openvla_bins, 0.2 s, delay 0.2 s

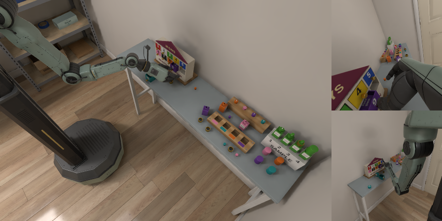R 48 -233 1229, 68 -9 73, 58 67 -46, 39, tips 19 16 149, 20 96 150, 8 53 89, -13 48 79. Base. Camera 1008, -2 -55 -83

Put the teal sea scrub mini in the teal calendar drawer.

133 125 130 128 129 129 87 128 128 128 128 128 128 128 128 128 128 128 128 128 128 128
